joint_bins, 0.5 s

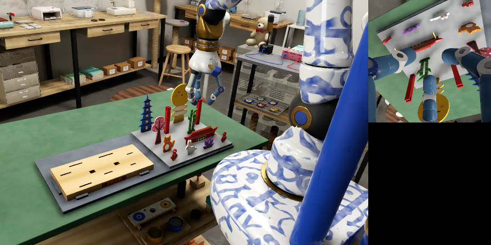R joints 5 8 5 123 -1 50 -36, 408 1 978, -1 0 -100, 80 60 -1, 36, tips 0 -27 146, 22 13 146, -22 13 146. Torso joints 525. Base. Camera -202 575 1334, 67 -57 -47, -61 -79 9

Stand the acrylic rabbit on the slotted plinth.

119 136 125 140 127 108 183 70 128 128 128 128 128 128 128 128 128 128 128 128 128
